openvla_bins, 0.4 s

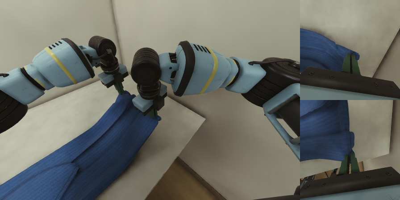R 13 55 418, 11 65 75, 69 -59 42, 7. L -142 -42 525, 10 66 75, 69 -58 42, 2. Base. Head -6 43. Camera 488, 0 -73 -68

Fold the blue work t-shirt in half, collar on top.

126 109 107 133 132 124 10 125 109 107 133 132 124 0 128 128 128 128 128
